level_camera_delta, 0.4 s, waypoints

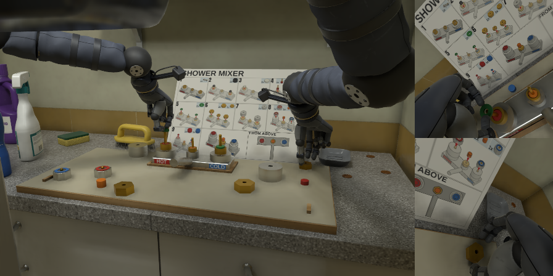R 260 286 862, -1 100 0, 64 0 77, 44, tips 15 17 124, 24 77 125, 7 77 125, -10 41 66, -22 39 59. L -126 226 926, -1 100 0, -29 0 -96, 8, tips 18 -30 106, 18 -63 108, 6 -44 64, -10 -42 57, -21 -41 52. Camera 335, 0 26 97, 100 1 0

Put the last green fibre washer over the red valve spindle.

R500500500500500500501t500500500i500500500m500500500l500500500 L500528500500500500497t500498499i501504498m500500500r500500500l501501501
